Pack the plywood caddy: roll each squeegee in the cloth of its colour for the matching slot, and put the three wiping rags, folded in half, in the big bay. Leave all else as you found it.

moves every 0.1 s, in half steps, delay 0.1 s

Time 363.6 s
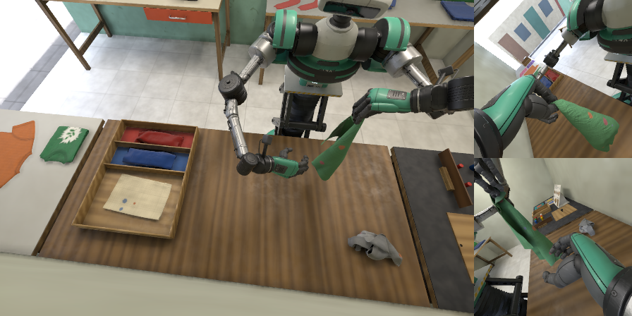C562 R551668345553547571580500440044t515518624i521576625m504577625r488577621l472579609e491649406 L589625355481598510586521453000t513460625i521453625m506451626r488453622l473452610e668633378

hold
hold
hold
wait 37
R506498503t500504500i500496500m500496500r500496500l500496500
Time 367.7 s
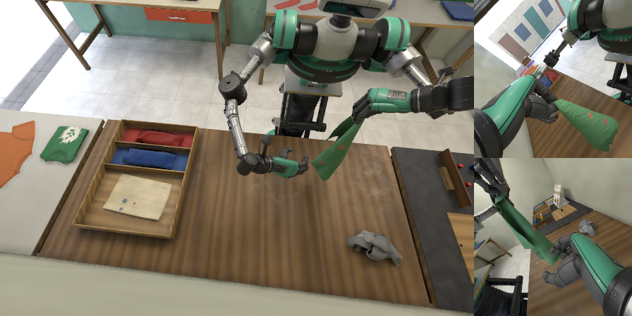C562 R551668345553547571580500440044t515518624i521576625m504577625r488577621l472579609e491649406 L589625355481598510586521453000t513460625i521453625m506451626r488453622l473452610e668633378

R513496504500502500500t500505500i500495500m500495500r500495500l500494500
R521496507500504500500
R527494510500506500500t500503500i500495500m500495500r500495500l501496500e485498513
R536494515500508500500t500503500m500496500
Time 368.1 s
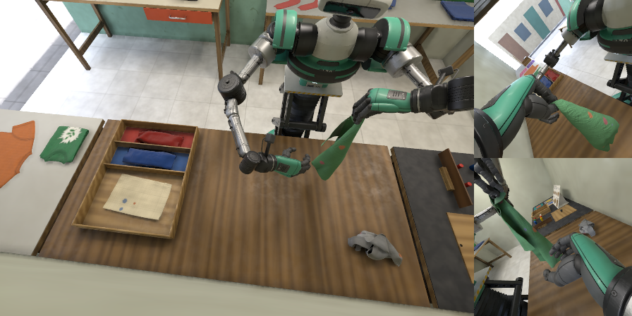C562 R555667346555547569579500438034t515522624i521571625m504571625r488572621l472573609e490650408 L589625355481598510586521453000t513460625i521453625m506451626r488453622l473452610e668633378

R538494518500510500500
R541494521500512500500m500499500l500499500
R540494522500512500500t500510498i500494499m500498499
R540496525500510500500t499500500i500499500m499500500
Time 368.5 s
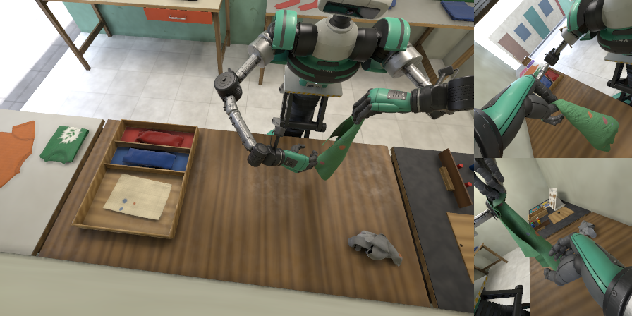C562 R563666350560547565574500432027t516526624i521567625m504568625r488569621l473571609e486651412 L589625355481598510586521453000t513460625i521453625m506451626r488453622l473452610e668633378

R537498525500510500500t500506499i500496499m500498500
R537498528501510499500t500496502i500503501m500501501
R533500529501512499500t500497501
R530500529500510500500
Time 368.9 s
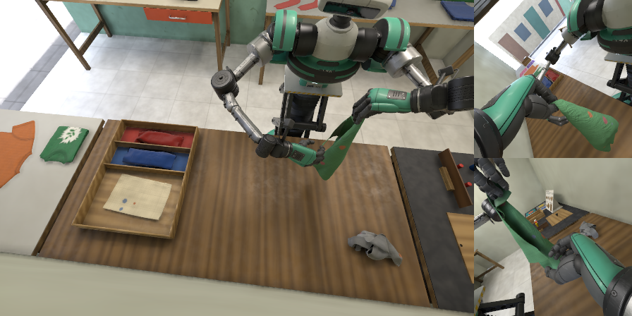C562 R571666355564546561569500427026t515527624i521567625m504568625r488569621l473571609e482652416 L589625355481598510586521453000t513460625i521453625m506451626r488453622l473452610e668633378

R524500524500508500500i500501500
R519498518500506500500
R511498514
R506500508
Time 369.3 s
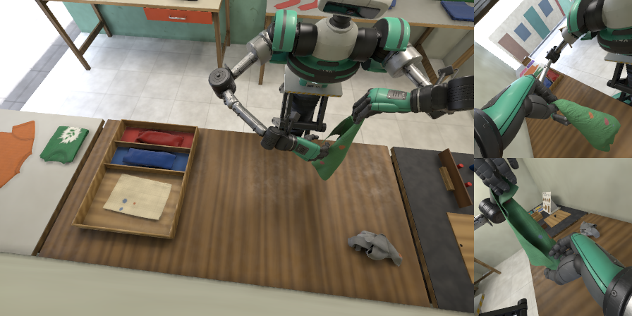C562 R575666359567547558565500424028t515525624i521568625m504569625r488569621l473571609e480652419 L589625355481598510586521453000t513460625i521453625m506451626r488453622l473452610e668633378

hold
hold
R500498500
hold
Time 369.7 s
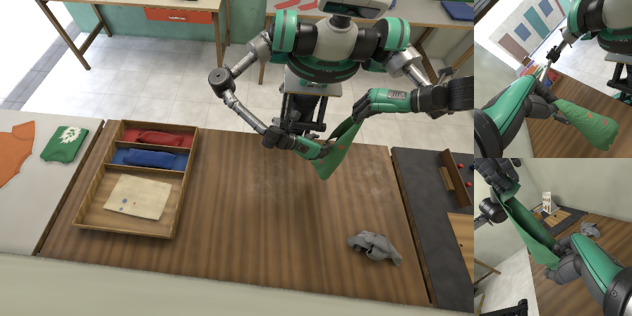C562 R575666359567547558565500424028t515525624i521568625m504569625r488569621l473571609e480652419 L589625355481598510586521453000t513460625i521453625m506451626r488453622l473452610e668633378

hold
hold
R500498500
hold
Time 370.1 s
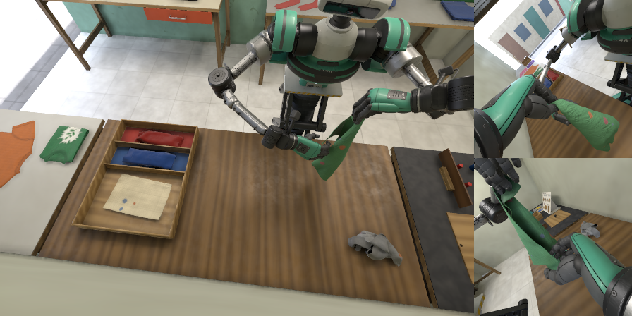C562 R575666359567547558565500424028t515525624i521568625m504569625r488569621l473571609e480652419 L589625355481598510586521453000t513460625i521453625m506451626r488453622l473452610e668633378

hold
hold
hold
hold
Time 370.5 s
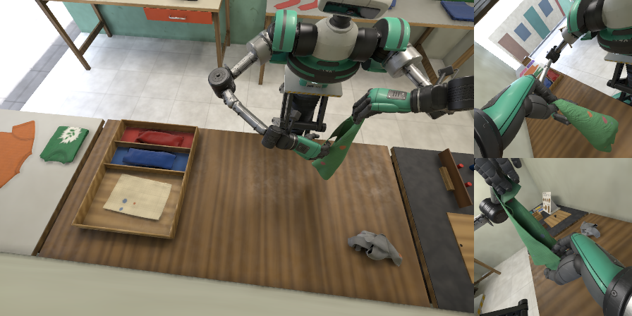C562 R575666359567547558565500424028t515525624i521568625m504569625r488569621l473571609e480652419 L589625355481598510586521453000t513460625i521453625m506451626r488453622l473452610e668633378

hold
hold
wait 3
R501500499t500503500i500497500m500497500r500498500l500497500e499492499
R504500496t500505500i500495500m500495500r500496500l500495500
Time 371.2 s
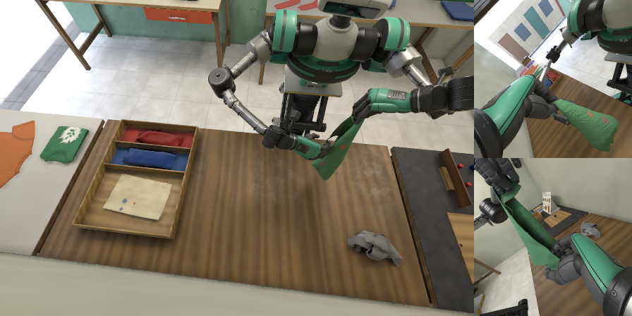C562 R576666359567547558565500424028t515525624i521568625m504568625r488569621l473570609e480651419 L589625355481598510586521453000t513460625i521453625m506451626r488453622l473452610e668633378

R506498494t500505500i500495500m500495500r500495500l500495500
R506500497t500505500i500494500m500494500r500496500l500495500
R504500496t500504500i500494500m500495500r500495500l500495500
R504500496t500504500i500494500m500494500r500496500l500495500
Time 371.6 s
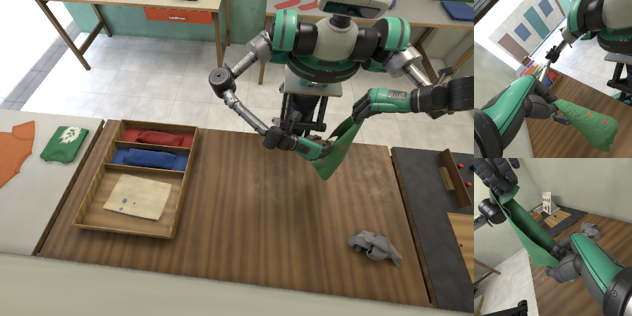C562 R576666358567547558565500424014t515531624i521561626m504561626r488563621l472564609e481651418 L589625355481598510586521453000t513460625i521453625m506451626r488453622l473452610e668633378

Rt500504500i500494500m500494500r500495500l500495500
Rt500504500i500494500m500494500r500495500l500495500
Rt500504500i500494500m500494500r500495500l500495500
Rt500505500i500495500m500495500r500495500l500495500
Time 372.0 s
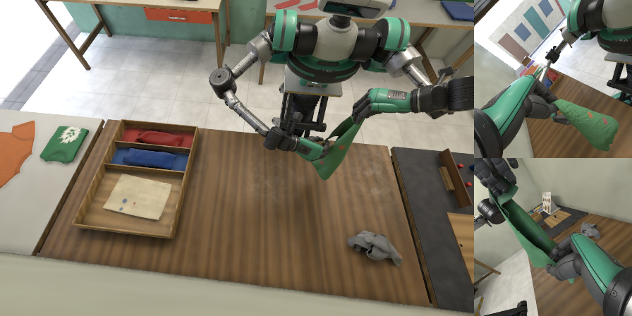C562 R577666358567547558565500424003t515536624i521554626m504554626r488557621l472558609e481651417 L589625355481598510586521453000t513460625i521453625m506451626r488453622l473452610e668633378

Rt500505500r500495500l500495500
Rt500505500i500494498m500494499r500495500l500495500
Rt500506500r500495500l501495500
Rt500507499r500495500l501496500
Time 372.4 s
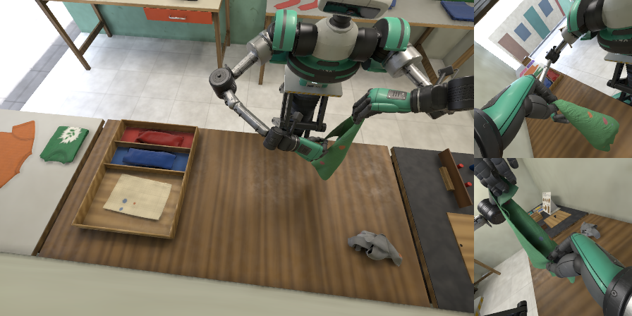C562 R577666358567547558565500424000t515538626i522551626m504549626r488551622l472552609e481651417 L589625355481598510586521453000t513460625i521453625m506451626r488453622l473452610e668633378

Rt500510497i499495498r500496500
Rt502522491i498488495m501494496
Rt503533484i497481492m501491495
Rt504535482i497480491m501490494
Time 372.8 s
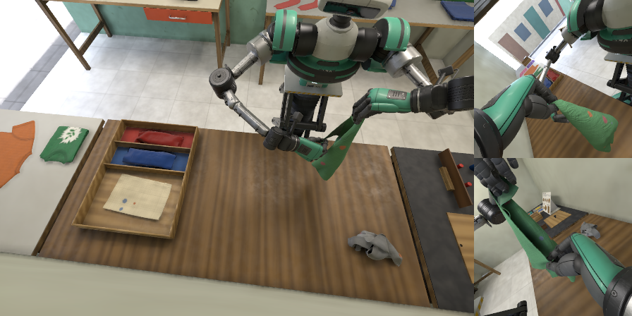C562 R577666358567547558565500424000t515541625i522551626m504549625r488547622l473549609e481651417 L589625355481598510586521453000t513460625i521453625m506451626r488453622l473452610e668633378

hold
Ri497480491
Rt504533483
hold
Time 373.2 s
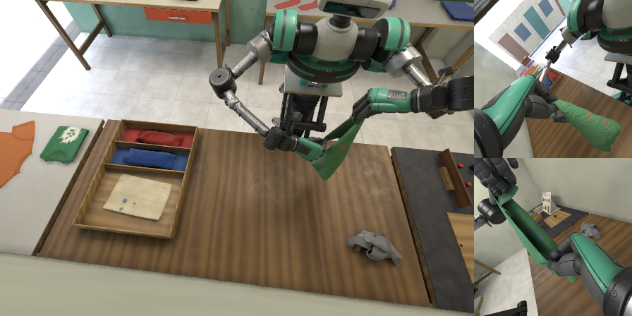C562 R577666358567547558565500424000t515542624i521550626m502547625r488547622l473549609e481651417 L589625355481598510586521453000t513460625i521453625m506451626r488453622l473452610e668633378

hold
hold
hold
hold
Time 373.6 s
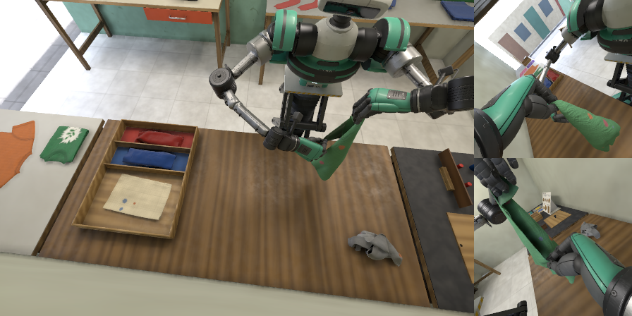C562 R577666358567547558565500424000t515543624i521550626m502547625r488547622l473549609e481651417 L589625355481598510586521453000t513460625i521453625m506451626r488453622l473452610e668633378

hold
hold
hold
hold
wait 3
